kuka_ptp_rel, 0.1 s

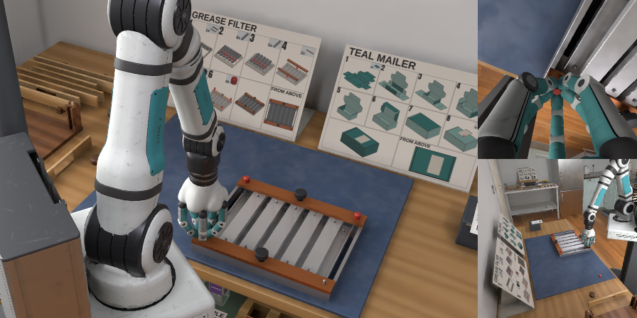R joints -40 12 144 0 25 123, 300 204 865, 0 0 -100, 14 -99 0, 10, tips 0 -13 146, 12 -4 147, 7 10 146, -8 11 147, -13 -5 146. Torso joints 663. Base. Camera -183 -720 1833, 42 69 -59, 87 -50 4

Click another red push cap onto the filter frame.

PTP_REL {A1 -0.02, A2 0.03, A3 0.05, A4 0.00, A5 -0.09, A6 0.01}
GRIP(0.0)
